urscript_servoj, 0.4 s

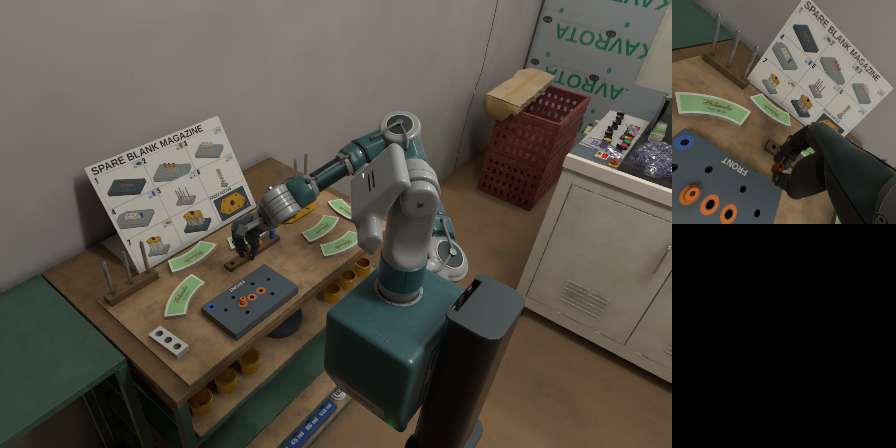R joints 117 42 -120 121 62 -65 88, 521 -89 101, 0 0 -100, 100 -2 0, 8, tips 15 34 124, 24 58 126, 6 56 125, -10 41 58, -22 41 53. Torso joints 634. Base. Camera -206 537 936, 47 -64 -61, -78 -62 5
servoj([2.0466, 0.7384, -2.0891, 2.1131, 1.0900, -1.1313, 1.5356])
rq_move(234)
set_thumb([0.015, 0.034, 0.124])
set_index([0.024, 0.058, 0.126])
set_middle([0.006, 0.056, 0.125])
set_ring([-0.010, 0.041, 0.058])
set_little([-0.022, 0.041, 0.053])
set_torso([0.634])
set_base([0.000, 0.000, 0.0000])

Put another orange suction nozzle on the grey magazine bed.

servoj([2.0184, 0.6102, -2.0625, 2.2694, 1.0314, -1.2522, 1.8063])
rq_move(255)
set_thumb([0.016, 0.048, 0.119])
set_index([0.022, 0.049, 0.123])
set_middle([0.005, 0.050, 0.122])
set_ring([-0.010, 0.043, 0.056])
set_little([-0.021, 0.041, 0.052])
